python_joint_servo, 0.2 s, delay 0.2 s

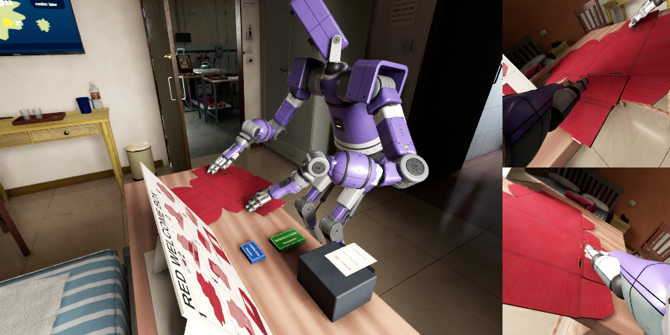R joints 47 29 -29 114 12 -75 40, 524 -140 743, 8 9 -99, 100 -2 8, 30, tips 55 104 74, 27 143 98, 5 155 100, -18 145 97. L joints 42 44 -21 113 44 -60 10, 499 199 742, 3 -10 -99, -92 39 -7, 30, tips 55 -104 75, 27 -143 96, 3 -154 100, -18 -145 98. Torso joints 350. Base. Camera 906 816 1254, -41 -81 -43, -89 46 -2
right.servo_j([0.815, 0.500, -0.499, 1.996, 0.215, -1.309, 0.694])
right.gripper.move(0.030)
right.move_thumb(0.055, 0.104, 0.074)
right.move_index(0.027, 0.143, 0.098)
right.move_middle(0.005, 0.155, 0.100)
right.move_ring(-0.018, 0.145, 0.097)
left.servo_j([0.730, 0.773, -0.365, 1.969, 0.770, -1.046, 0.170])
left.gripper.move(0.030)
left.move_thumb(0.055, -0.104, 0.075)
left.move_index(0.027, -0.143, 0.096)
left.move_middle(0.003, -0.154, 0.100)
left.move_ring(-0.018, -0.145, 0.098)
torso.move(0.350)
base.move(0.000, 0.000, 0.000)

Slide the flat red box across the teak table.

right.servo_j([0.714, 0.510, -0.507, 2.137, 0.107, -1.403, 0.814])
right.gripper.move(0.029)
right.move_index(0.027, 0.144, 0.097)
right.move_middle(0.004, 0.151, 0.104)
right.move_ring(-0.018, 0.144, 0.098)
left.servo_j([0.719, 0.820, -0.368, 1.973, 0.871, -1.014, 0.069])
left.gripper.move(0.029)
left.move_index(0.027, -0.144, 0.096)
left.move_middle(0.006, -0.152, 0.104)
left.move_ring(-0.018, -0.145, 0.097)
